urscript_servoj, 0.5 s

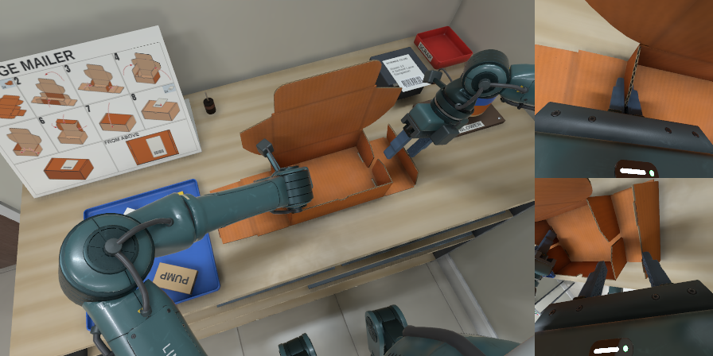R joints 105 52 -104 99 -65 71 -138, 469 -183 98, 0 37 -93, 1 -93 -37, 59. L joints 110 22 -125 106 -113 56 -86, 520 85 18, 51 0 -86, 0 -100 0, 2. Torso joints 300. Base. Camera 196 174 678, 46 -10 -88, -29 -96 -5
servoj([1.8308, 0.9125, -1.8112, 1.7363, -1.1369, 1.2470, -2.4018]) # right
rq_move(117) # right
servoj([1.9203, 0.3896, -2.1861, 1.8512, -1.9776, 0.9813, -1.5037]) # left
rq_move(250) # left
set_torso([0.300])
set_base([0.000, 0.000, 0.0000])

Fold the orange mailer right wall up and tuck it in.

servoj([1.7281, 0.9495, -1.7752, 1.7316, -1.0315, 1.1048, -2.5104]) # right
rq_move(116) # right
servoj([1.8959, 0.3853, -2.2019, 1.8448, -2.0209, 0.9705, -1.4699]) # left
rq_move(254) # left
set_torso([0.299])
set_base([0.000, 0.000, -0.0005])
